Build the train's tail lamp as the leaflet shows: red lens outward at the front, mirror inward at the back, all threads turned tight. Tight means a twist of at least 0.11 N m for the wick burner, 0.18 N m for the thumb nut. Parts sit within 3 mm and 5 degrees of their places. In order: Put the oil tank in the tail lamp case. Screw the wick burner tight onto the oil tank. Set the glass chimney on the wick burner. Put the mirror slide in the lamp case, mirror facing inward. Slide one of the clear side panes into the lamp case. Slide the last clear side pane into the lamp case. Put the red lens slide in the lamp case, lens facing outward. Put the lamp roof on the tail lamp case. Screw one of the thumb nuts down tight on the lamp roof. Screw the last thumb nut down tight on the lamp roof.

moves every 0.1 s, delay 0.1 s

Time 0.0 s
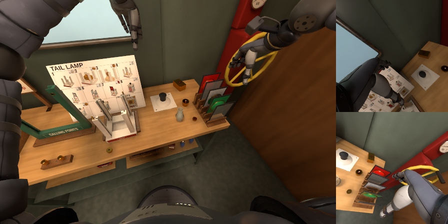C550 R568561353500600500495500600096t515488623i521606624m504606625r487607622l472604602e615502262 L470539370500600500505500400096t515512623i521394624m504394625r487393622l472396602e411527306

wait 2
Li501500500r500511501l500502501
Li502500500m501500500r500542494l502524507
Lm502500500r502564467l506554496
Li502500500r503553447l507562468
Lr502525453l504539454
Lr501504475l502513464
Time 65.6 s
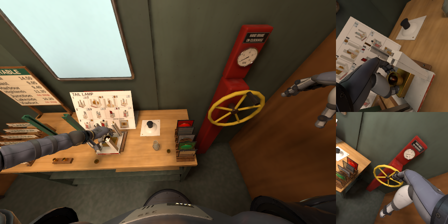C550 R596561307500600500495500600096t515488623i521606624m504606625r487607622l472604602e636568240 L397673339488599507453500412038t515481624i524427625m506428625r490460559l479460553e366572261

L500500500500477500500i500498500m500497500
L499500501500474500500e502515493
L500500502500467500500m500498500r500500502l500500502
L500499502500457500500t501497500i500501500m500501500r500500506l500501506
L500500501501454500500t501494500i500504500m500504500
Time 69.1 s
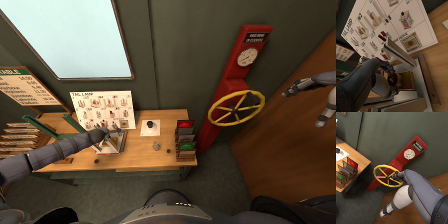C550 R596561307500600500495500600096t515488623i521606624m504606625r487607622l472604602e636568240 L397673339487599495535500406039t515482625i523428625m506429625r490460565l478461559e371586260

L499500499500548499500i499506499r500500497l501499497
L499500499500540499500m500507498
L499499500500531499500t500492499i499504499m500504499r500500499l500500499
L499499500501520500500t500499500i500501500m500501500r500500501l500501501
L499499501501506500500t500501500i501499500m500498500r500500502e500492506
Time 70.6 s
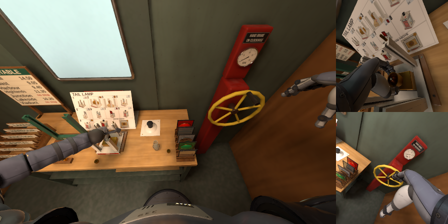C550 R596561307500600500495500600096t515488623i521606624m504606625r487607622l472604602e636568240 L397672339488599494547500412039t513483625i524428625m506429625r490460566l478461560e372589261

L501500500499525501500t502485498i499503499m500503499r500500497e490485493
L500500499500543501500m500503499l501500497
L499500499500551500500t501486498i500506499m500505499r500500497
L499500499500549499500r500500497l501500497
L499500499500542499500r500500497
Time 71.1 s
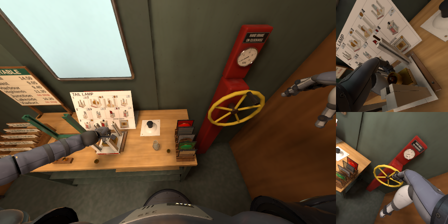C550 R596561307500600500495500600096t515488623i521606624m504606625r487607622l472604602e636568240 L397673339485599499503499400038t515480624i523427625m506428625r490460563l479461557e368582257

L500500500500534499500t500491498i500505499m500504499l500500499e496475511
L499500501501522500500t500497500i500501500m500501500r500500501l500500501
L499499501t500501500i500499500m500499500
L500500500500493500500t500502500i499497500m500497500
L500500500500481499500t499502500i500497500m500496500r500500501
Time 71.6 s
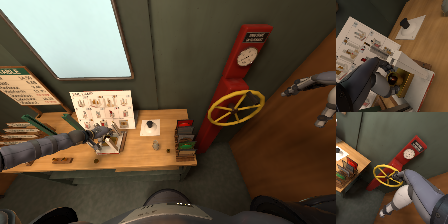C550 R596561307500600500495500600096t515488623i521606624m504606625r487607622l472604602e636568240 L397673339487599507453500412039t516482625i524427625m506428625r491460562l479461556e366573260

L500500500500476499500t500501500i500498500
L500499501500473500500e503512497
L500500502500463501500m500499500r500500501l500500501
L500499503501455501500t500493500i500504501m500504501r499499504l500500504
L501500501501455500500t500494500
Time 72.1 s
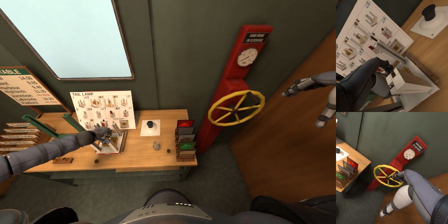C550 R596561307500600500495500600096t515488623i521606624m504606625r487607622l472604602e636568240 L397673339486599500500500400044t515484625i524425625m506424625r491460563l479461556e368581257

L500500501500462500500t500499500i500504500m500504500
L500500501500476500500t501495499i500500499m500500499r500499500l500499500
L501501501499493500500t502490498i500501499m500501498r500500497l500500498
L501501500499518500500t502485497i499503499m500503498
L500500500500539500500i499505499r500500497l501500497e485478488
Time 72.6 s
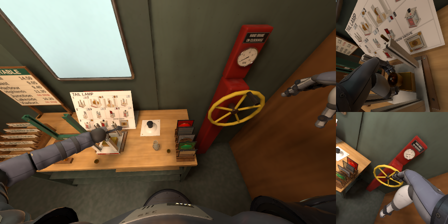C550 R596561307500600500495500600096t515488623i521606624m504606625r487607622l472604602e636568240 L397673339488599493551500414039t513482624i524428625m506428625r490459565l479460559e373590261

L500500499500549500500t502487498i499506499m500505499r500500497
L499500499500550500500l501499497
L500500499500544499500t501488498i500507499r500500497
L500500499500536499500t500489498i500506499m500504499
L500499500501525499500t500495500i500502500m500502500r500500499
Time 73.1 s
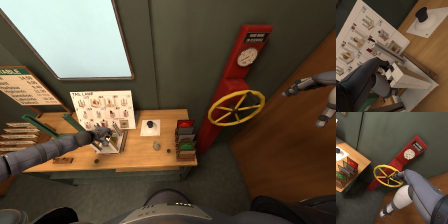C550 R596560307500600500495500600096t515488623i521606624m504606625r487607622l472604602e637567240 L398673339486599503475499403037t515481624i523428625m506429624r490460561l479460555e367578257

L499499501501514500500t499500500i500499500m500499500r500500502l500500501
L500499501500500500500t500502500i499498500m500498500r500500502e500496502
L500500500499485500500i499497500m500497500e501510494
L500500500500477500500
L500500501501475500500i500499500
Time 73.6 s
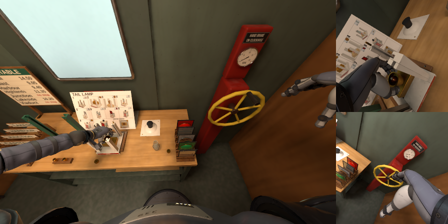C550 R596561307500600500495500600096t515488623i521606624m504606625r487607622l472604602e636568240 L398673339487599505462499408042t515483624i523426625m506427624r490460562l479460556e366575259

L500499502500467500500
L500500502500457500500t500499500i501501500m500500501r500500504l500501504
L500500501500454500500i501504500m500504501e513522511
L500500501500458500500i500501500m500501500
L501500501500470501500t501494499
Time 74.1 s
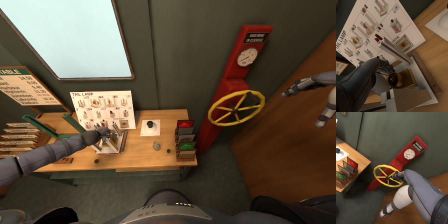C550 R596561307500600500495500600096t515488623i521606624m504606625r487607622l472604602e636568240 L397673339487599496527500404043t514484624i524426625m506426625r490460565l479461559e370586258

L501500500500484501500t501489499i499501500m500501499r500500498l500500498
L500500500500508500500t501485498i500504499m500504499r500500497l501500497
L500500500500532500500
L499500499500547500500t502486498i500506499m500505499r500500497l501499497
L499500499500552500500t501487498r500500497e485472491
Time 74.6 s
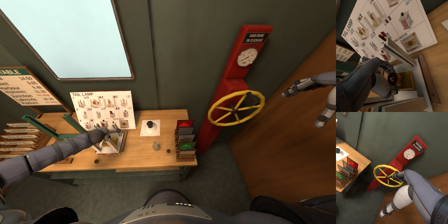C550 R596561307500600500495500600096t515488623i521606624m504606625r487607622l472604602e636568240 L397673339487599495534500406038t514480624i524427625m506428625r490460563l479461557e371587259

L499500500500547500500l500500498
L500500500500539500500r500500497l500500498
L500500500500530500500t500492499i499503500m500503500r500500499l500500499
L499500501501519499500t500499500i500501500m500501500r500500501l500500501
L499500501501506499500t500501500i500499500m500499500
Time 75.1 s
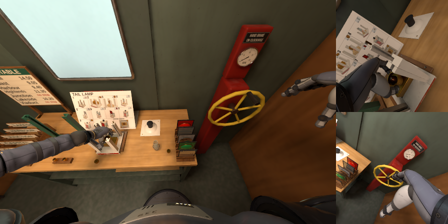C550 R596561307500600500495500600096t515488623i521606624m504606625r487607622l472604602e636568240 L398673339487599505459499409038t515480624i524427625m507428625r490460559l479460554e366575259

L500500500500492500500t500502500i500497500m500497500
L500500500499481500500
L499500501500477500500t500501500
L500499502501474500500m500499500
L501499501500464500500
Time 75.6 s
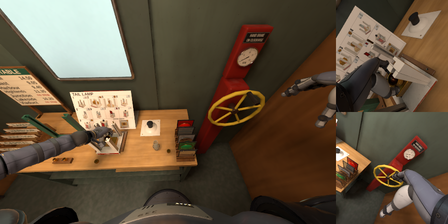C550 R596561307500600500495500600096t515488623i521606624m504606625r487607622l472604602e636568240 L397673339487599503474500403043t515483625i524424625m507425625r490460561l479460555e367578256

L500500501500455500500t500498500i500505500m500504500r500500505l500501504e511521508
L500500502500455500500
L500500502500462501500i500501500m500501500
L500500501500476501500t501493499i500499500m500499500r500500501
L500500500500488500500t501488498i500501499m500502499r500500498l501499498
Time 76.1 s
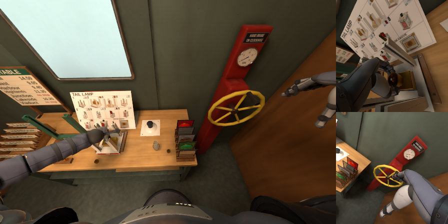C550 R596561307500600500495500600096t515488623i521606624m504606625r487607622l472604602e636568240 L397673339488599494545500411041t514484625i524428625m507428625r490460566l478461559e372589260

L500500500500495500500t501485497i500504499m500504498r500500497
Ll501499497
Lt502487498i499506499m499505499r500500497l501500498
Lr500500497l500500498
L500500501500505500500l500500498
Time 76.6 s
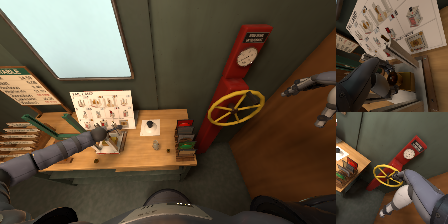C550 R596561307500600500495500600096t515488623i521606624m504606625r487607622l472604602e636568240 L397673339488599493555500416037t514480624i524427625m506429624r491460562l479460556e374591261

L500500500500523500500t502487498r499500497l500500498
L500501500499541500500l500499498
L500501499500549500500r500499497l500499498e484473487
L500500498500550500500
L500500499500543499500m501504499r500499498l500499498
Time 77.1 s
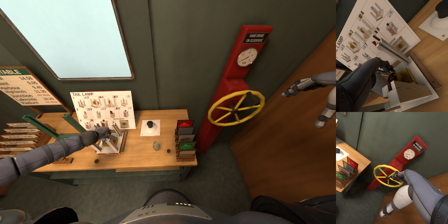C549 R596561307500600500495500600096t515488623i521606624m504606625r487607622l472604602e636568240 L397673339485599500499500400037t515481624i523428625m506429625r490460558l479459553e369584257

L500500500500536499500t500488498i500505499m501503499
L500500500500525499500t500495500i500502500m500502500l500500499
L500500500501514500500t500501500i500499500m499500500r500500501l500501501
L500500500500499500500t500502500i500498500m499498500
L500500500499485500500t500502500i500497500m500497500
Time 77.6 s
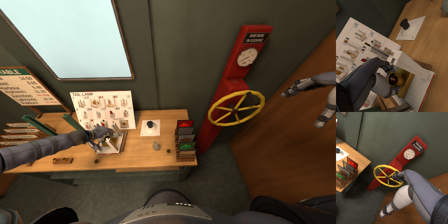C550 R596561307500600500495500600096t515488623i521606624m504606625r487607622l472604602e636568240 L397673339488599507453500412039t516482625i524427625m506429625r490459557l478459552e366574259

L500500500500477500500
L500500501501474500500i500499500
L500500501500465500500e506518499
L500500502500456500500t500496500i500502501m501502501r500501507l501501507
L500499502501454500500t500494500i500504501m500503501r500501508
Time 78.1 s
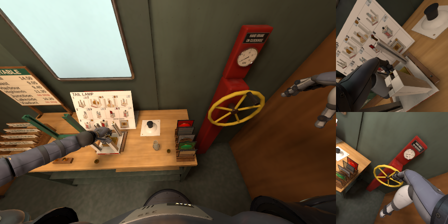C550 R596561307500600500495500600096t515488623i521606624m504606625r487607622l472604602e636568240 L397673339487599499503500400043t515484625i524425625m506426625r490459558l478460553e368582256

L500500501500459501500t500499500i500504500m500503500
L501500501500472501500t501496499i500500499m500501499
L501500501500486500500t501491498i500501499m500502498r500499499l500500499
L501500501499510500500t502485497i499503499m500504498r500500497l500500497e495492499
L501500500499534500500t502486498
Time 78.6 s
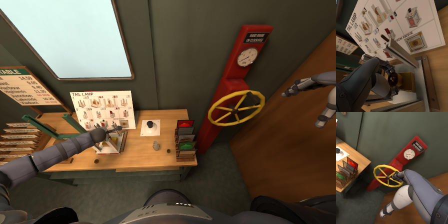C550 R596561307500600500495500600096t515488623i521606624m504606625r487607622l472604602e636568240 L397673339488599494551501414039t514482624i524427625m506429625r490460565l479461559e374592260

L500500499500547500500t502487498i499505499m500506499r500500497l501500497
L500500499500551500500r500500497
L500500499500546500500t500488498l501499498
L500500500500537499500r500500497l500500498
L500499500500528499500t499492499i500503500m500503499r500500499l500500499e497477513
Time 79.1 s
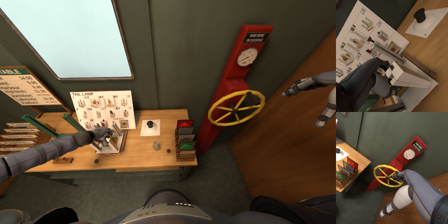C550 R596560307500600500495500600096t515488623i521606624m504606625r487607622l472604602e637568240 L398673339486599503473500404037t516481624i523428625m506429625r490460561l479460555e367580256

L500499500500518500500t500499500i500501500m500501500r500500501l500500501
L500499500500506500500t500501500i500499500m500499500
L500500500500491500500t500502500i500497500m500497500l500500501
L500500500500480500500t500501500
L500500500500475500500i500499500
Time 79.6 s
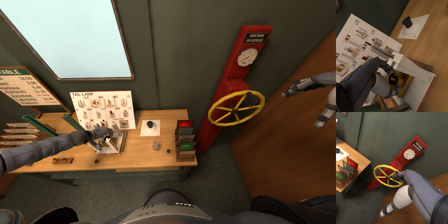C550 R596561307500600500495500600096t515488623i521606624m504606625r487607622l472604602e636568240 L397673339487599505462500407041t515483624i523426625m506428625r491460561l479460555e366576258

L500499501500470500500
L500500502500461500500m500499500
L500500502501454500500t500494500i500504500m500503500r500500505l500501504
L500500501501456500500t500498500e514523513
L500500501500465500500t500499500i500500501m500500501
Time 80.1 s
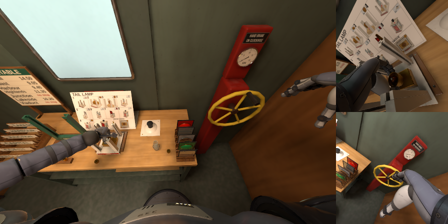C550 R596561307500600500495500600096t515488623i521606624m504606625r487607622l472604602e636568240 L397673339487599496529500404041t514483624i523427625m506427625r491460564l479461557e370587256

L501499502500479501500t501495499i500499500m501500500r499500501
L501500501499497501500t502489499i500502500m500502499r500500497l500499498
L500500500499522500500t502485498i500505499m500505498r500500497l501500497
L500500499500542500500i500504499r500500497l501499497
L499501499500551500500t500485498i500505499m500506499r500500497l501499498
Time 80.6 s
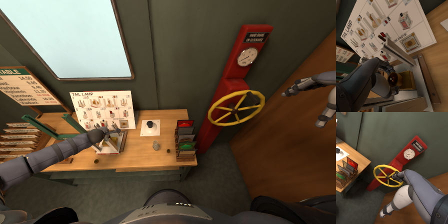C550 R596561307500600500495500600096t515488623i521606624m504606625r487607622l472604602e636567240 L397672339487599495532500405038t515482624i524428625m506428625r490460563l479461557e372590258

L499501499500549500500r500500497l501499498
L499500500500541499500r500500497l500500498e491473503
L499500500500534499500t500488498m500505499l500500498
L499500501500524500500t500495499i500502499m500502499r499500500l500499500
L498500501501513500500t500501500i500499500m500499500r500500502l500500501
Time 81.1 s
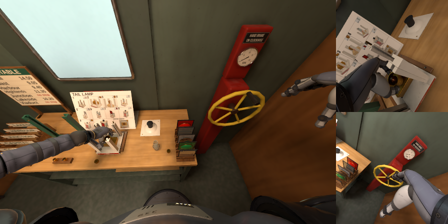C550 R596561307500600500495500600096t515488623i521606624m504606625r487607622l472604602e636568240 L398673339487599505459499409038t516481625i524428625m506429625r490460560l479460554e366577257

L499500500501498499500t500502500i500498500m500498500
L499500500500485500500t500502500i500497500m500497500
L500500500500478500500
L500500501500476500500i500498500
L500500502500468500500m500498500r500500501l500500501
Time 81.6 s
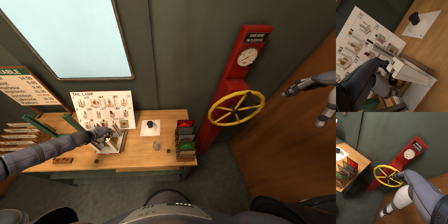C550 R596561307500600500495500600096t515488623i521606624m504606625r487607622l472604602e636568240 L398673339486599503475500403044t516484625i524425625m506426625r491460562l479460555e367579256

L500499502500457500500t499497500i499501501m500501501r500500504l500501504
L500499501501454500500t499494500i499504501m500504501e513523510
L500500501501458500500t500499500m500504500
L500500502500470500500t500497499i500500499m500501499
L501500501499484500500t502492499i500501499m500501499r500499499l500500499
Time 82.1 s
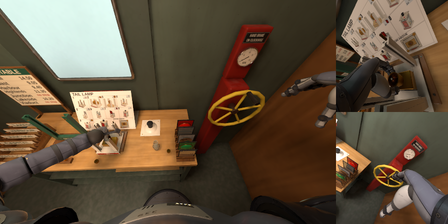C550 R596561307500600500495500600096t515488623i521606624m504606625r487607622l472604602e636568240 L397672339488599494546501411040t514484625i523428626m506428626r491460566l479461559e372590258

L501500501499508501500t502486498i500503499m500503499r500500497l501500497
L501500500500532500500t502486498m500504499
L500500499500547500500t502486498i500506500m500505499r500500497
L500501499500552500500t501486498i500506499r500500497l501499498e484469491
L500500500500547500500m500506499l500499498
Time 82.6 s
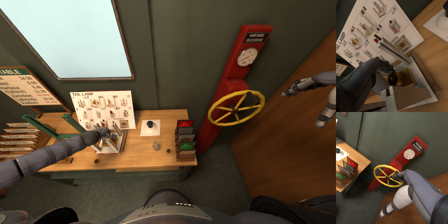C549 R596561307500600500495500600096t515488623i521606624m504606625r487607622l472604602e636568240 L397673339486599499507500400037t515480624i524428625m506429625r491460562l479461556e370587256

L500500500500538499500r499500497l500500498
L500500500500529499500t500491498i499504499m500503499r500500499l500500499
L500499500501519499500t500498500i500501500m500501500r500500501l500500501
L500499500500507500500t500501500i500499500m500498500
L500500500500492500500t500502500i500497500m500497500
